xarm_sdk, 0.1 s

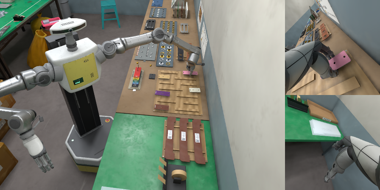R 518 -426 191, 0 0 -100, 100 0 0, 104, tips 9 -10 133, 25 112 135, 7 113 135, -11 113 131. L 357 867 21, 0 0 -100, 72 -70 0, 45, tips 14 -20 134, 25 -81 135, 6 -81 135, -11 -43 68. Base. Camera 1272 -376 1139, -58 45 -68, 62 78 -2
right.set_servo_cartesian([518.3, -426.3, 190.6, -179.8, 0.0, 90.0])
right.set_gripper_position(850)
right.move_thumb(8.8, -10.0, 133.1)
right.move_index(24.9, 112.2, 134.9)
right.move_middle(6.5, 112.7, 135.3)
right.move_ring(-11.4, 113.1, 131.4)
left.set_servo_cartesian([357.5, 867.0, 21.5, -179.9, 0.2, 45.6])
left.set_gripper_position(373)
left.move_thumb(13.5, -19.5, 133.8)
left.move_index(25.2, -81.2, 135.3)
left.move_middle(6.5, -81.2, 135.1)
left.move_ring(-10.7, -43.3, 67.8)
base.move(0.0, 0.0, 0.0)

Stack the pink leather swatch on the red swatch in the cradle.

right.set_servo_cartesian([518.2, -426.4, 190.6, -179.9, 0.0, 90.0])
left.set_servo_cartesian([353.8, 862.5, 53.8, -179.9, 0.3, 46.6])
left.set_gripper_position(250)
left.move_thumb(13.5, -33.6, 131.8)
left.move_index(24.5, -73.3, 134.5)
left.move_middle(6.2, -73.5, 134.1)
left.move_ring(-10.7, -43.3, 65.6)
